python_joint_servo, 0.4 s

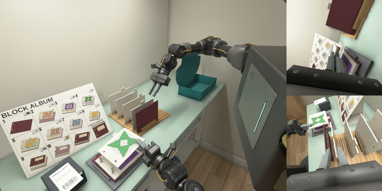R joints 83 70 -84 115 -47 11 -104, 519 -296 183, 33 63 -70, 88 -47 -1, 22. L joints 4 12 -47 112 15 -18 -77, 503 -12 83, 84 -54 -1, -6 -9 -99, 3. Torso joints 766. Base. Camera 299 459 620, 30 -82 -50, -95 -32 -5
right.servo_j([1.454, 1.225, -1.474, 2.000, -0.815, 0.193, -1.814])
right.gripper.move(0.022)
left.servo_j([0.064, 0.212, -0.824, 1.956, 0.264, -0.317, -1.350])
left.gripper.move(0.003)
torso.move(0.766)
base.move(0.000, 0.000, 0.000)

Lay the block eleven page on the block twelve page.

right.servo_j([1.382, 1.185, -1.548, 1.963, -0.704, 0.131, -1.879])
left.servo_j([0.076, 0.265, -0.797, 1.950, 0.234, -0.293, -1.288])
left.gripper.move(0.000)
torso.move(0.767)
